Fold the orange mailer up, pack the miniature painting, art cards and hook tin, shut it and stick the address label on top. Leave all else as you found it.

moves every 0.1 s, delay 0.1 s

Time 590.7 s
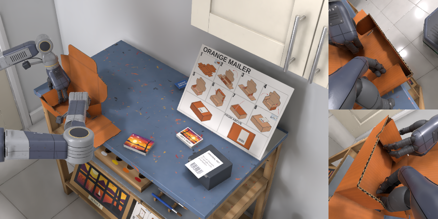C543 R411809577532591526441497581000t516538625i523552626m506549623r490543556l478542551e426742471 L375802601474592528435462565059t515488625i524413626m506414624r490460562l478461556e303763585

Lt500494499m500505500
L496506504502499503500t500496500i500505500m500503501
Lt500499500
hold
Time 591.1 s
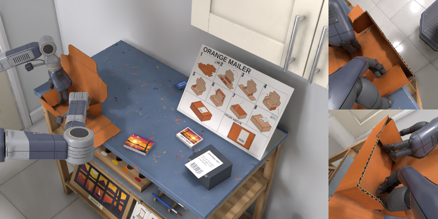C543 R411809577532591526441497581000t517538625i523553626m506549623r490543556l478542551e426742471 L376802600469590531436456563052t515483624i524414625m506416624r490460562l478461556e306761584

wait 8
L495506505
L494506505502500503500
hold
L494506506
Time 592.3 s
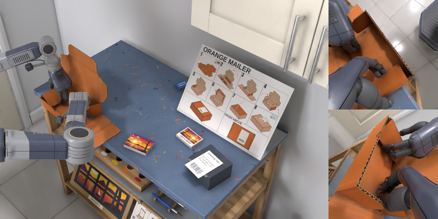C543 R411809577532591526441497581000t517538625i523553626m506549623r490543556l478542551e426742471 L376802600469590532437456563053t515483625i524414625m506416624r490460562l478461556e306761584

L494506506502499503500
hold
L494507506
L493507506502499504500
hold
